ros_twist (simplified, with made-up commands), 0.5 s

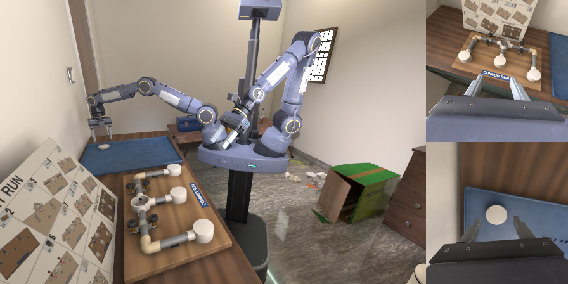R 142 -812 64, 0 0 -100, -79 61 0, 73. L 382 -76 222, 51 -47 -72, -67 -74 1, 60. Base. Camera 1032 40 478, -91 -19 -36, -22 97 4

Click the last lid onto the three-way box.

right_twist: {linear: {x: 0.002, y: 0.001, z: -0.012}, angular: {x: 0.00, y: 0.00, z: 0.00}}
right_gripper: {position: 0.073}
left_twist: {linear: {x: 0.000, y: 0.000, z: 0.000}, angular: {x: 0.00, y: 0.00, z: 0.00}}
left_gripper: {position: 0.060}
cmd_vel: {linear: {x: 0.000, y: 0.000}, angular: {z: 0.000}}
